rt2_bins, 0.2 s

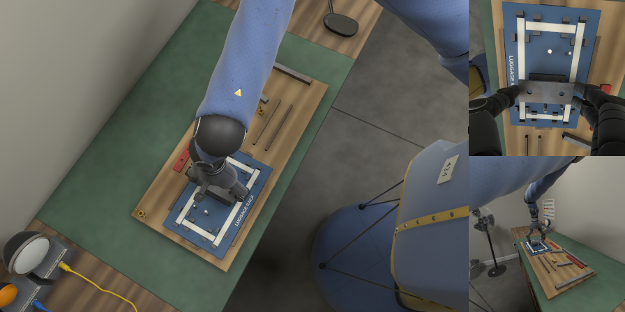R 640 85 75, 0 -1 -100, 98 -19 0, 96, tips 0 -62 177, 15 57 178, -15 57 178. Base. Camera 469 322 992, 16 -33 -93, -95 -32 -5

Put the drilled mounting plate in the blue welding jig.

0 131 136 120 128 128 128 119 128 128 128 128 128 128 128 128 128 128 128 128
